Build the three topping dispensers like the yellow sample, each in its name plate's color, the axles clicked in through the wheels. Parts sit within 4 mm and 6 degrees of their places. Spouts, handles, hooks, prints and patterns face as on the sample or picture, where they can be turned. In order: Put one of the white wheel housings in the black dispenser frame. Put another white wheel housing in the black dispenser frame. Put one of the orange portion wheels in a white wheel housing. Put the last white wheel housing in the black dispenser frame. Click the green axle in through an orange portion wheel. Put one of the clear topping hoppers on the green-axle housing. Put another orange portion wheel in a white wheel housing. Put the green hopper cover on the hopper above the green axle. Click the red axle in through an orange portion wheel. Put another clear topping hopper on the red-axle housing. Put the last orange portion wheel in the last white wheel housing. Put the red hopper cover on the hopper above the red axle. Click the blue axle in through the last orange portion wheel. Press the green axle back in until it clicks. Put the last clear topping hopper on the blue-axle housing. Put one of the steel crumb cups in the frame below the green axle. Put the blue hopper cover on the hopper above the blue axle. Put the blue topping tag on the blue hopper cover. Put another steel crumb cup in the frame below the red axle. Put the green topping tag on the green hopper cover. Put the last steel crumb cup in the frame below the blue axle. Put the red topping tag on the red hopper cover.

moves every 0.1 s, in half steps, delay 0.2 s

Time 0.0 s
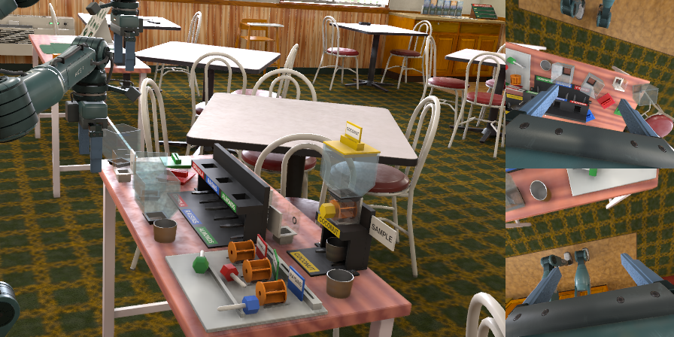C519 R425605551500600501543501410110e412561478 L422571652500600500458500591110e351529673

hold
B503501500
B512504499
B525507498
B538511497
B548513496
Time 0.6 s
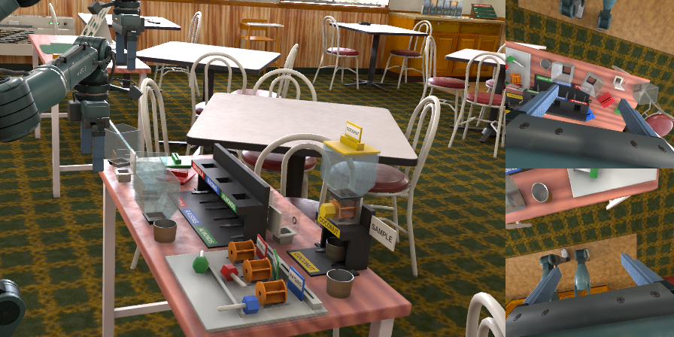C519 R428605554500600501542501409110e415561481 L425570654501600500458500591110e355529676

B556516495
B561517495
B563518495
B563518495
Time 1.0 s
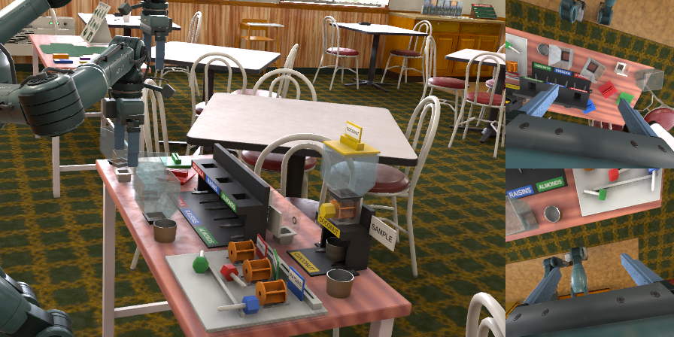C519 R449605570500600501541501409110e432561494 L447571671500600500460500591110e374529691

B560518495
B554516495
B546513496
B536510497
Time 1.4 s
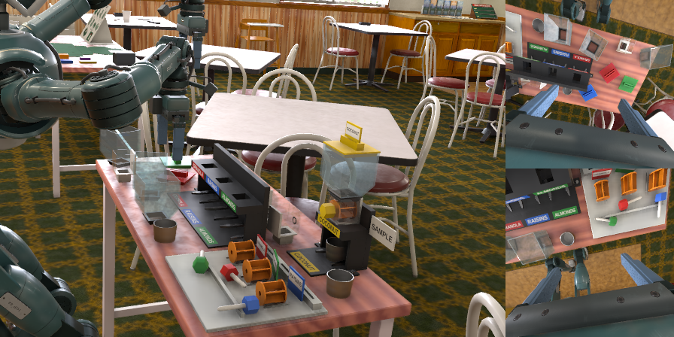C519 R468605585499600500540501408110e450561510 L468571686500600500461500592110e396529707

B525507498
B512503499
hold
hold
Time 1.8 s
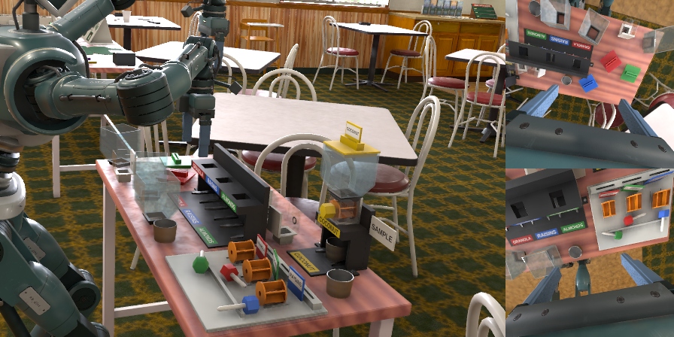C519 R476605590499600500539501408110e459561517 L476571691500600500461500592110e406529715

hold
hold
hold
hold
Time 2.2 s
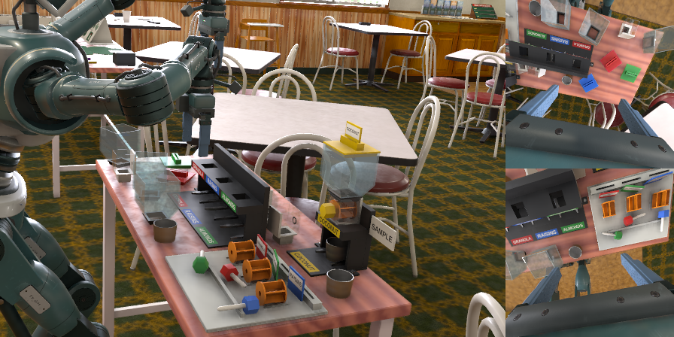C519 R475605590500600500539501408110e459561517 L476571690500600500461500592110e406529714

R516504517500502500464
R535510536500504500500
R554516556500504500500
R565520568500506500500
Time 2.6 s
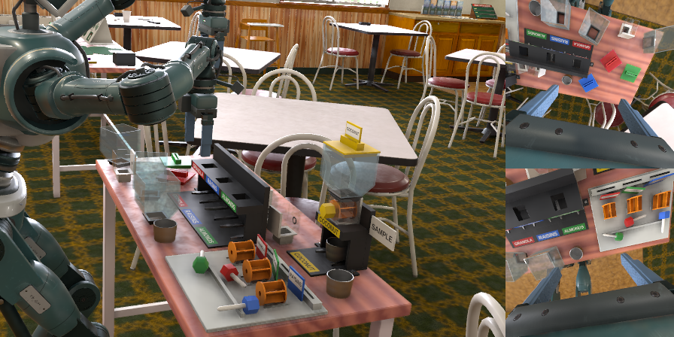C519 R480606594499600501538501407096e462560520 L476571691500600500461500592110e406529714

R572522574500506500500
R577522578500508500500e542492584
R578522580501508498500
R578520580501508498500
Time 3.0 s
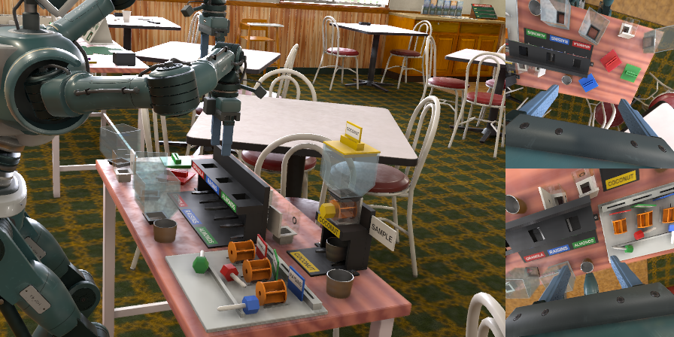C519 R495611610499600500533501406074e471559536 L476571691500600500461500592110e406529714

R578522580501506498500
R576524580501506498500
R573536576501506498500
R565552568500506500500e509526595
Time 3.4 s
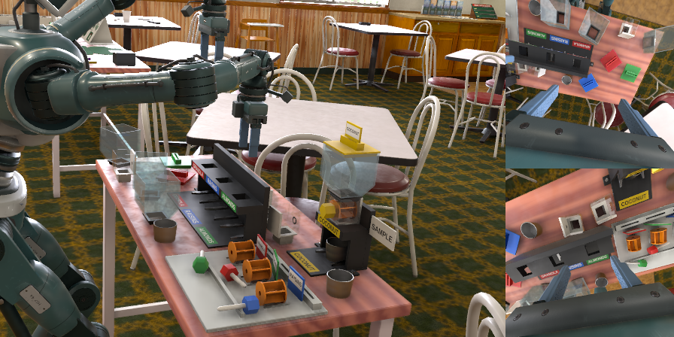C519 R511616626499600500528500404074e478561556 L476571691500600500461500592110e406529714

R543578544501506498500e506534564
R522594523e504540535
R508586507
R504562501
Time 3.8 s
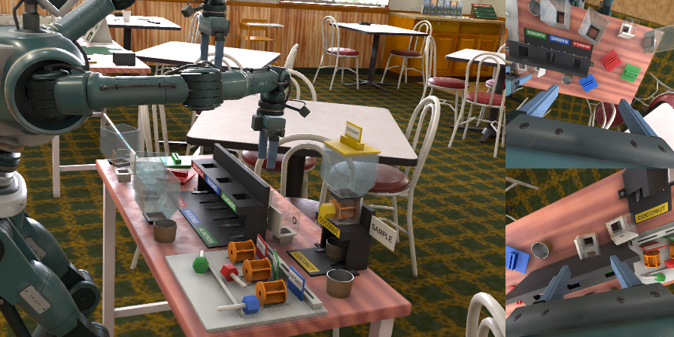C519 R519632635499600500525500403074e479568571 L476571691500600500461500592110e406529714

R502534501
R500512500
hold
hold
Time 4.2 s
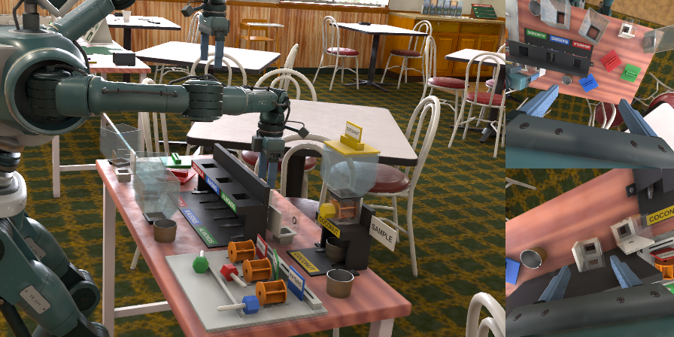C519 R519639635500600500525500403074e480572572 L476571691500600500461500592110e406529714

R502512501
R502528501500498500500
R502542501
R502544501
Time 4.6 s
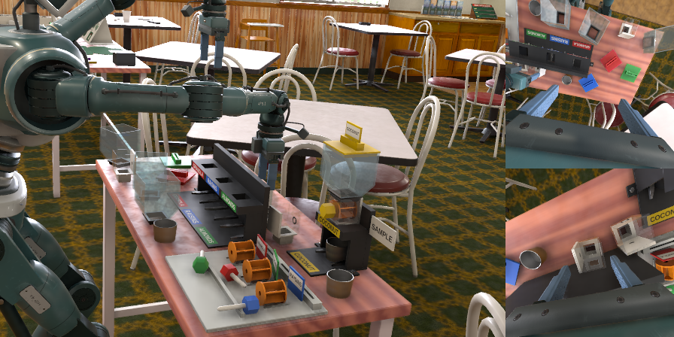C519 R519641635500600500526500403074e480574572 L476571691500600500461500592110e406529714

R500540500
R500530500
R500518500
R500506500
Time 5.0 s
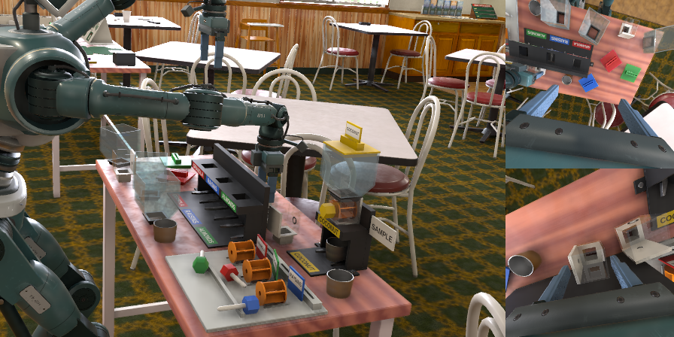C519 R520649635500600500526500404074e480578573 L476571691500600500461500592110e406529714

hold
hold
hold
R500478500
R500456500
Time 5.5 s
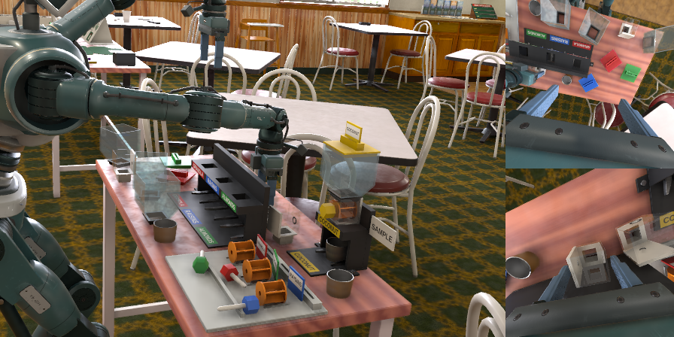C519 R520650635500600500526500404074e479579573 L476571691500600500461500592110e406529714

R500444500
R500450500e499470496
R500468500
hold
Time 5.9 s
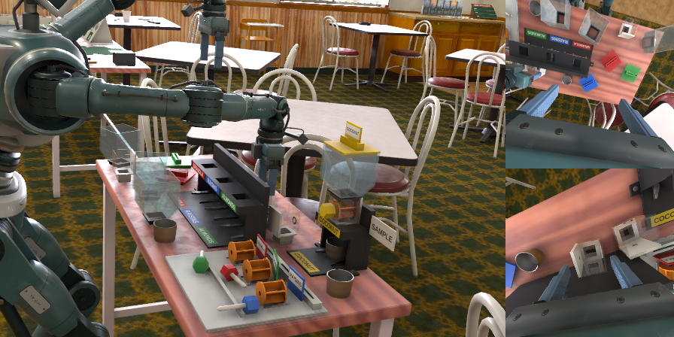C519 R520639635500600500526500404074e480574572 L476571691500600500461500592110e406529715

hold
hold
R500514500499500502500
R500528500
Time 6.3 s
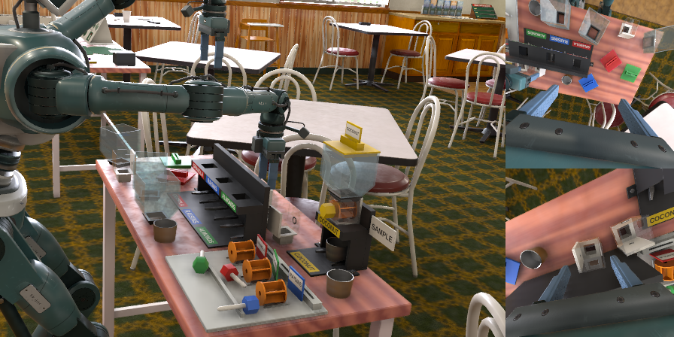C519 R520639635500600500526500404074e480573572 L476571691500600500461500592110e406529715

R499540502
R500544500
R500540500
R500532500
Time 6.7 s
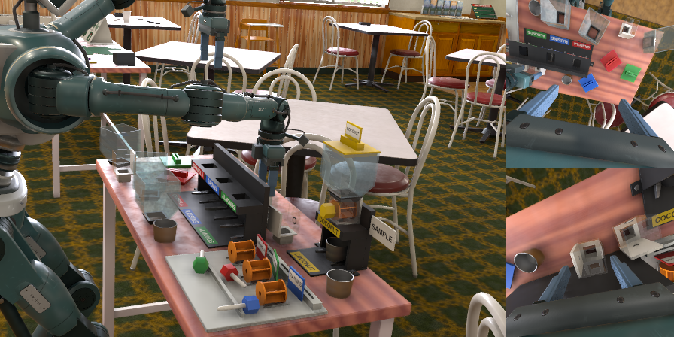C519 R520646635499600500526500404074e480577573 L476571691500600500461500592110e406529715

R500518500
hold
hold
hold
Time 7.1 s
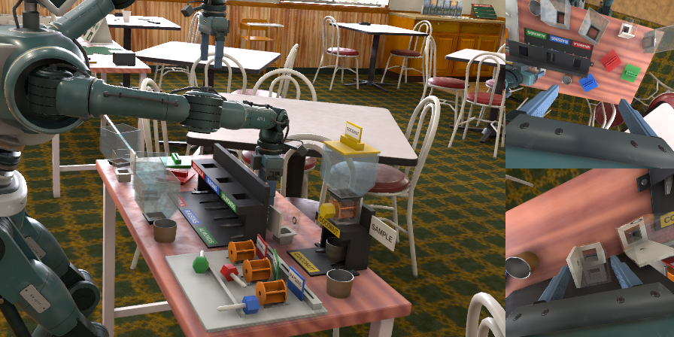C519 R520650635499600500526500404074e479579574 L476571691500600500461500592110e406529715

R500478500
R500456500
R500444500e502466494 Le501500498
R500450500
R500468500
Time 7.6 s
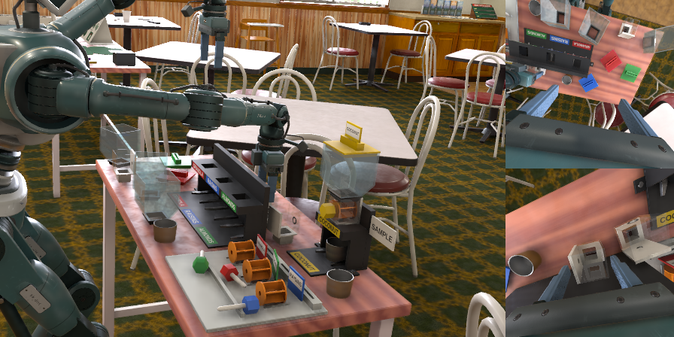C519 R520645635499600500526500404074e480575573 L476571691500600500461500592110e406529715

R499486502
hold
hold
R500516500
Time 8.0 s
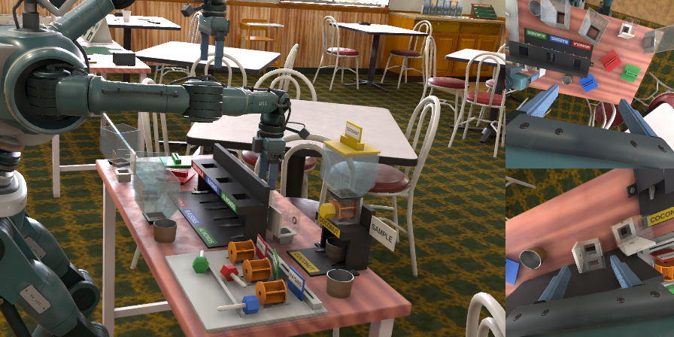C519 R520639635499600500526500404074e480573572 L476571691500600500461500592110e406529715

R500530500
R500540500
R502542501
R501540498
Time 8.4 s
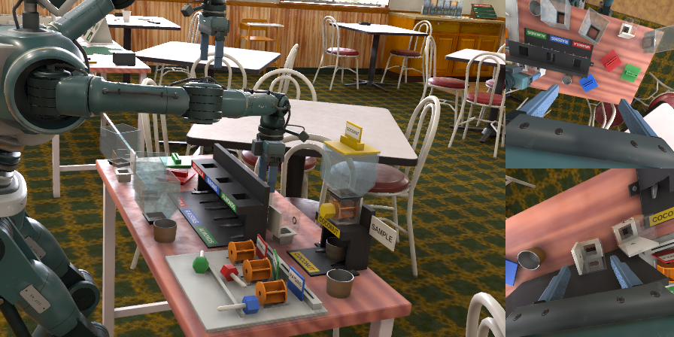C519 R520644635499600500526500404074e480575573 L476571691500600500461500592110e406529715

R500530500
R500516500
hold
hold
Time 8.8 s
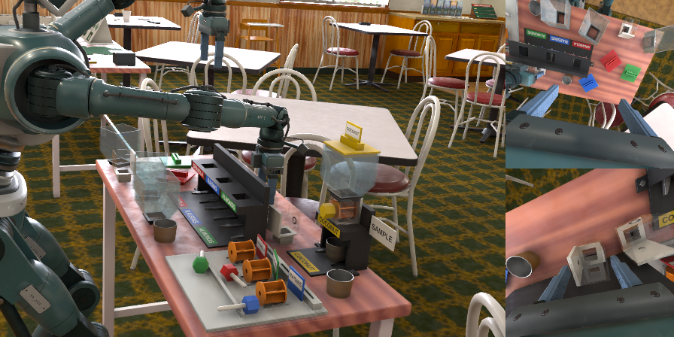C519 R520650635499600500526500404074e479579574 L476571691500600500461500592110e406529715

R500478500
R500456500
R500444500
R500452500e502470494 Le501500498
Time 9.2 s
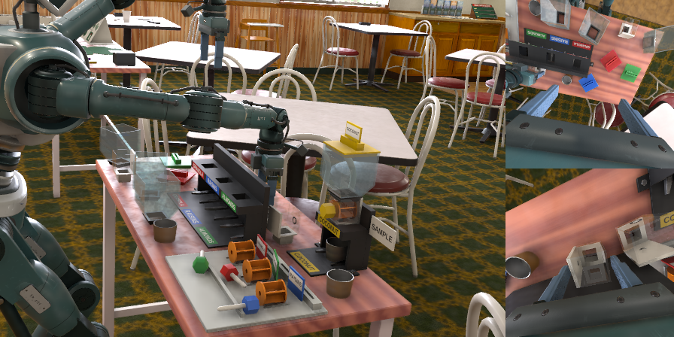C519 R520647635499600500526500404074e480577573 L476571691500600500461500592110e406529715

R500468500
hold
hold
hold
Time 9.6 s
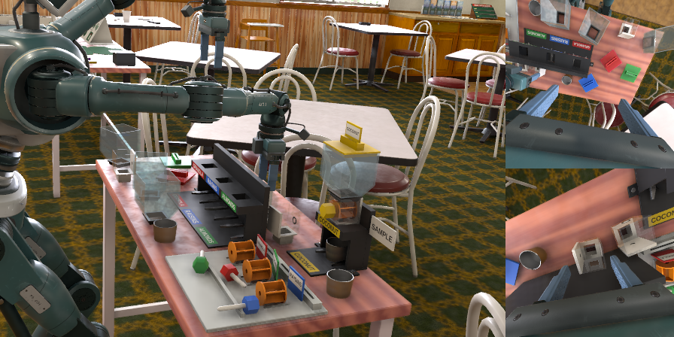C519 R520639635499600500526500404074e480573572 L476571691500600500461500592110e406529714

hold
R499514502
R500528500
R500540500501500498500
R502540501
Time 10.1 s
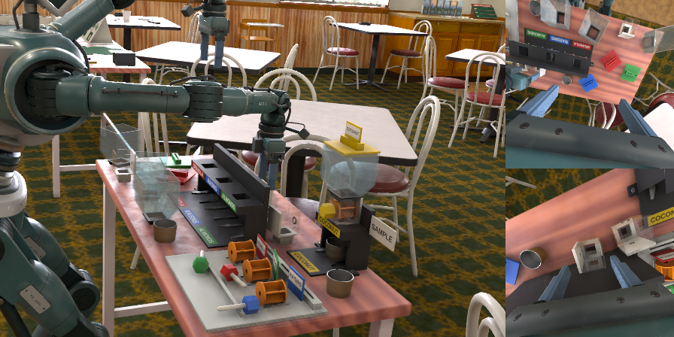C519 R519642635499600500526500404074e480574573 L476571691500600500461500592110e406529714

R500538500
R500530500
R501518498
hold
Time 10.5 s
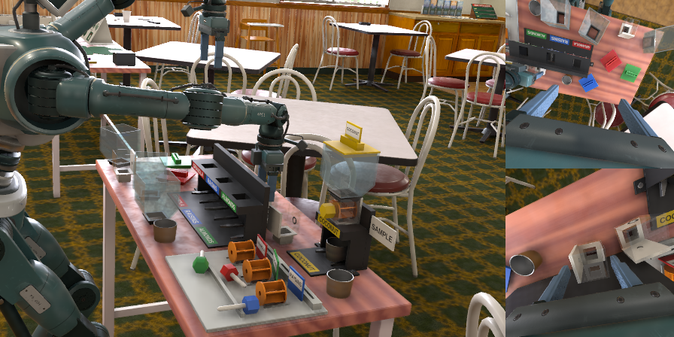C519 R519650635500600500526500404074e479578573 L476571691500600500461500592110e406529714

hold
hold
R499500502500500500477 L482520503499500502470
L463540505499500504500
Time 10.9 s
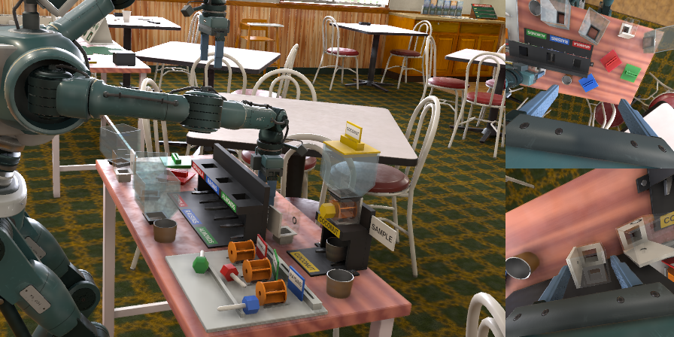C519 R520650635500600500526500404072e479579573 L475571691500600500461500592110e406529714

L449554510496500505500
L445558510496500507500
L436568510495500509500
R501496498 L428576511497500510500
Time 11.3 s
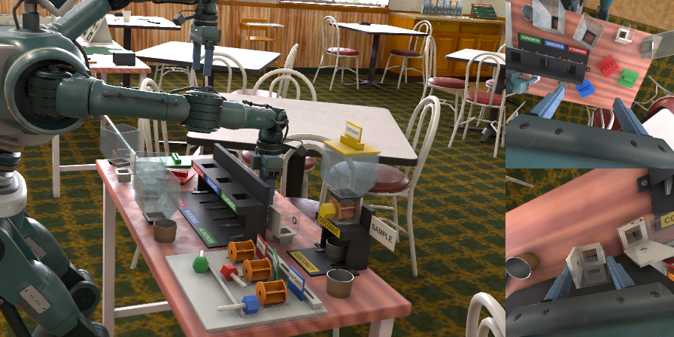C519 R520650635500600500526500404060e479579574 L465583693496600498461500592080e400531723

R501476498 L423582514497500510500
R504452501500502500500 L423582512495500509500e456528543
R513426506501512498500e501460504 L423582512495500509500e457528539
R522412509501524496500e498454514 L423578512495500509500e457530537
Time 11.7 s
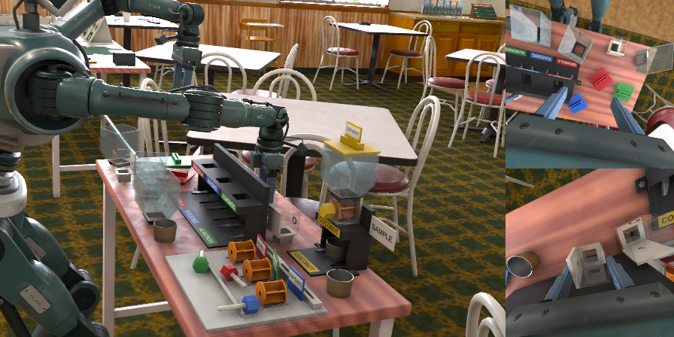C519 R520646635500600500526500403060e480577573 L451598695491599496461500592080e391538733

R531404514501532496500e495454524 L423580512495500509500
R533408514501536496500e494460534 L423580512497500510500
R528414513499538496500 L425580513497500510500
R517422507499540498500 L425580513495500509500e461552532
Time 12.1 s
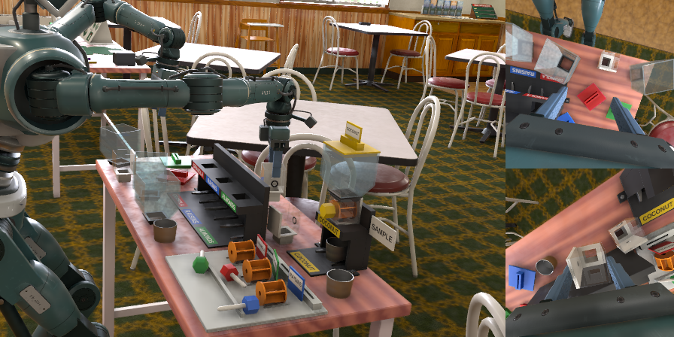C519 R527625638503600500501500400060e479567577 L433617698484598493462500592080e382544741

R499432502500540500500 L432572511496500507500e462558530
R484442497500538500500 L441562509498500508500e466548523
R467456490501538502500 L450554508498500506500e469550518
R454464486502538507500 L456546508498500506500e470544516
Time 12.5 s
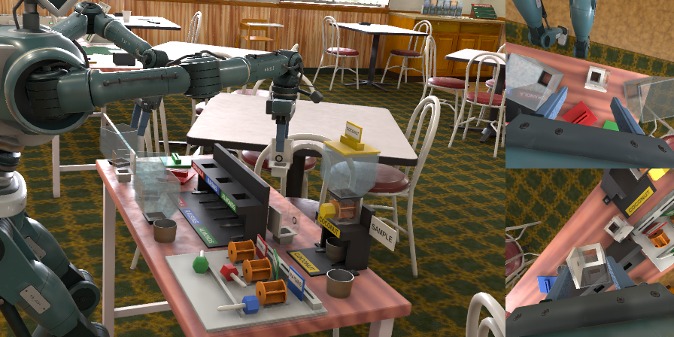C519 R527612638504600499476500403060e478560580 L421630700479597491461500592080e374555747

R440474484504538507500 L474528505
R431482481503538509500
R425488477503538509500
R428492476504538507500e496488438 L500498500
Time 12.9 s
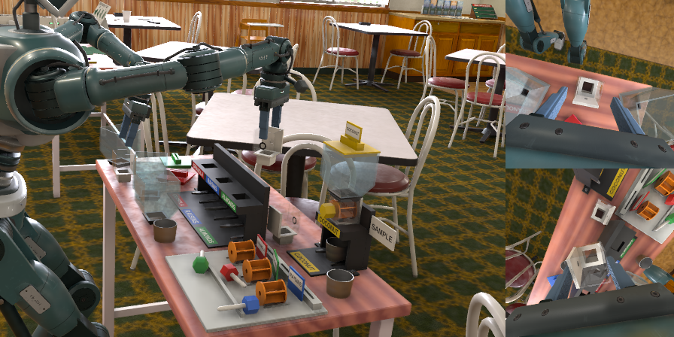C519 R515606635499600501451500413060e478557569 L415637701477597490461500592080e370561749

R437502475505538506500
R450512470503538505500
R469524465501538502500
R486534462498538499500
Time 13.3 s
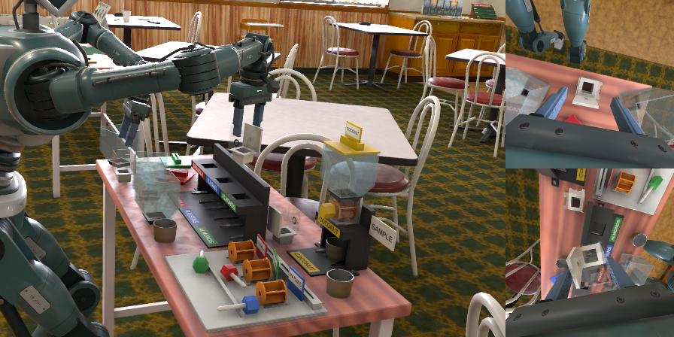C519 R500607628495600505426500432060e477555557 L415637701477597490461500592080e370561749

R502546459495538496500
R513552458493536496500
R517544465493530496500
R514532475494520498500
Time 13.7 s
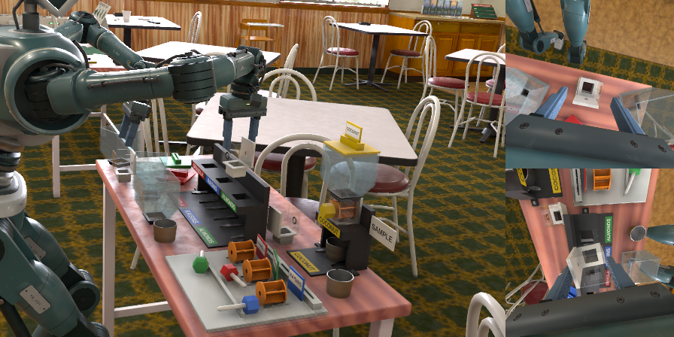C519 R501615621498600503412500452060e476559549 L415637701477597490461500592080e370561749

R506516487496510499500
hold
R500500500
hold
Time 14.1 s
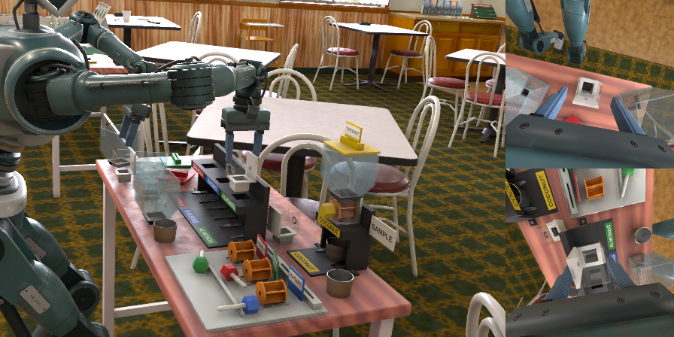C519 R502620618499600500408499460060e476560547 L415637701477597490461500592080e370561749

R500502500 L500504500
R506510502e501498504 L500522500
R510520503e502502507 L498542499
R511522503502502501500 L496560499500502500500
R508522500 L493566496e511538503
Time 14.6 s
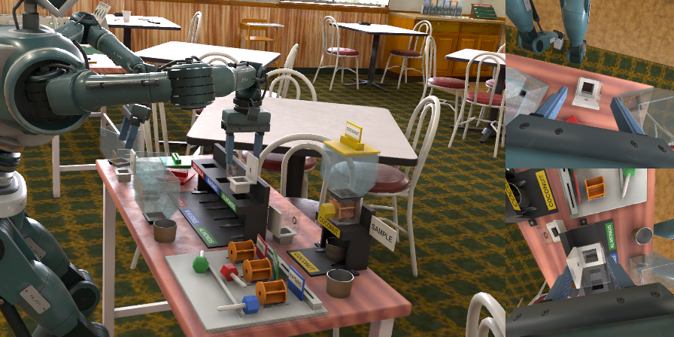C519 R504622618499600500408499460060e476560548 L415643701476597490461500592080e372562749

R504524499500500500500 L493562496e507540504
R500526500 L494550498
R500532500 L496530499
R500532500
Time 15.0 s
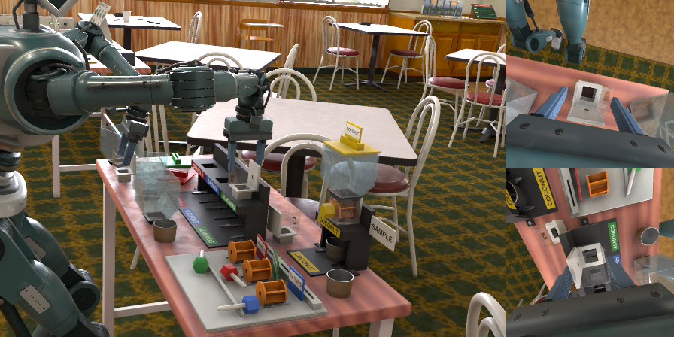C519 R504628618499600500408499461060e476562549 L414655701476597491462500593080e374570749

R500520500
hold
hold
R502502501500500500513 L502500501500500500468
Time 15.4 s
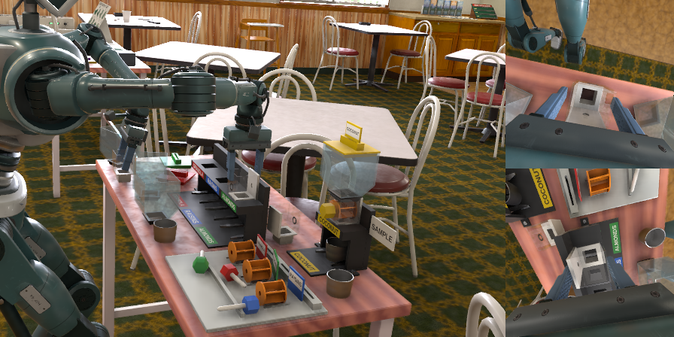C519 R504631618499600500408499461060e477564549 L413655701476597491462500593080e374570749

hold
L500500500
hold
hold
R500502500
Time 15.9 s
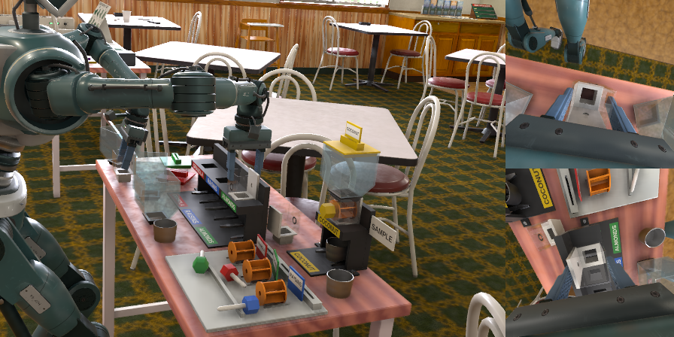C519 R504631618499600500408499461061e477564549 L414655701476597491462500593058e374570749

R500498500 L500496500
R500480500 L502480501
R501456498 L504458499
R502440486500494500500 L514434494
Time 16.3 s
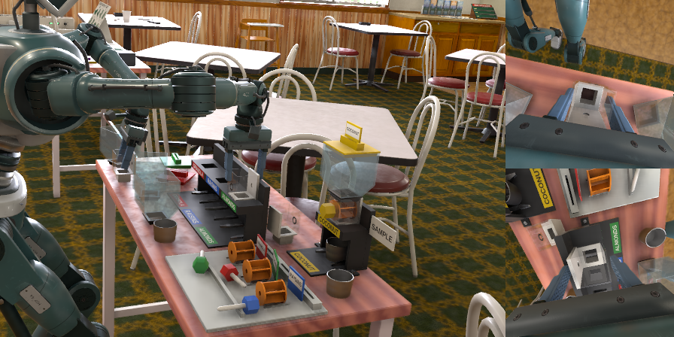C519 R504630618499600500408499461073e477564549 L414653701476597491462500593057e374570749

R504440472499486502500 L526416489
R511468451499474502500 L538408484
R513500435500466500500e484500449 L546406480e529454486
R514522425500462500500 L551408478e539452481
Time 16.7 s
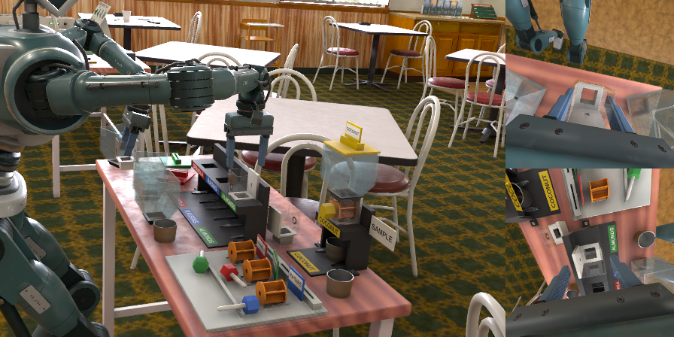C519 R505619614499600500411499454073e475561544 L417640699477597491462500593057e375564749

R517524424500462500500 L555408477e542454477
R517522424500462500500 L562416475e550458473
R516520426500460500500 L569426471
R514516425500460500500 L581446466500498500500
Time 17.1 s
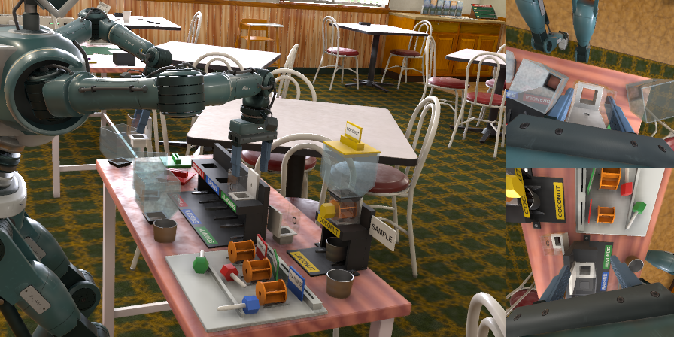C519 R509623597499600500429500430073e470563532 L430618694476597491462500593057e384554744

R516514426500462500500 L591464463
R516510426500462500500 L596488460
R516510426500460500500 L598506459e585500440
R516510426500460500500 L596526460e579510438
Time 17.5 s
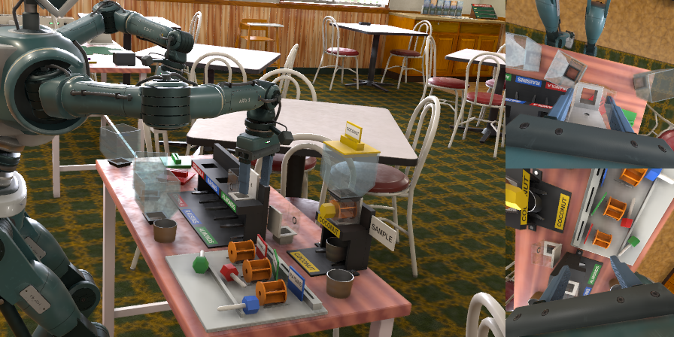C519 R512626583499600501449500414073e465566523 L445610687476597490461500592057e400550734

R516510426500462500500 L593538461
R514514425498462501500 L586550463
R514520425498460499500 L581556468
R517526424500460500500 L564552475
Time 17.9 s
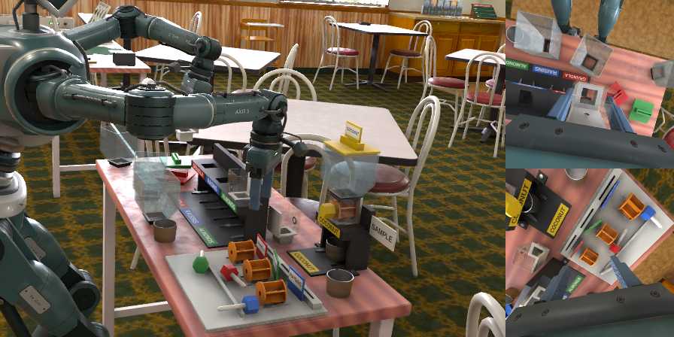C519 R515628567500600501474501403073e459569516 L465615678475596490461500592057e416554720

R517532424500462500500e479506479 L545538482
R516540426500462500500 L523520492
R516546427500460500500 L508508500
R514552427500460500500
